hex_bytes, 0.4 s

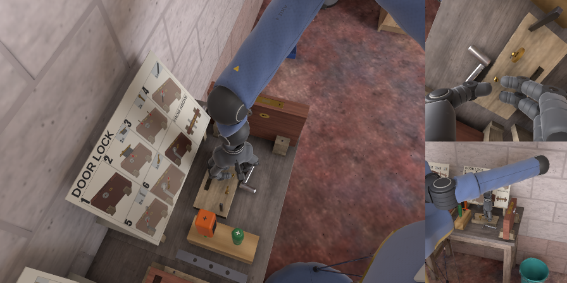R 19 918 373, 0 100 1, -98 0 -19, 13, tips 0 -18 158, 15 17 160, -15 17 160. Base. Camera 1769, -4 89 46, 100 5 0

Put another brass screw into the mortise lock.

80C80281D800800800EAB800800800800800800800800800800800800
